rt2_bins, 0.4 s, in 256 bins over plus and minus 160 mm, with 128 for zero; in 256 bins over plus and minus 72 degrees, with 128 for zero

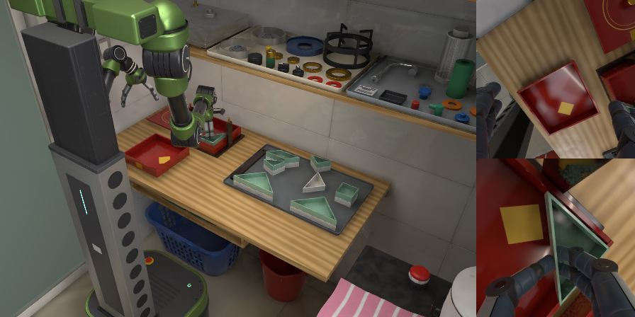R 532 4 63, -11 -16 -98, -71 -67 19, 0, tips 0 -8 144, 12 6 147, -12 6 146. L 361 256 251, 0 0 -100, 81 -58 0, 126, tips 0 75 145, 12 -74 147, -12 -74 147. Base. Camera -796 -1097 1183, 66 47 -59, 57 -82 -1

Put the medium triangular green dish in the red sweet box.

0 126 125 119 128 128 128 255 128 128 128 128 128 128 128 128 128 128 128 128 128 128 128 0 128 128 128 128 128 128 128 128 128 128 128 128
